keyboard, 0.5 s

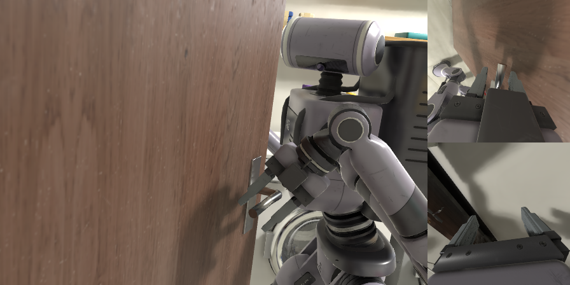R 4 280 1507, -77 7 -63, -60 26 76, 94. L 102 268 704, -57 80 17, -72 -59 36, 48. Camera 1278, 2 22 98, 100 -10 0

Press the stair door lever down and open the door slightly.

L> d45 r64 s13
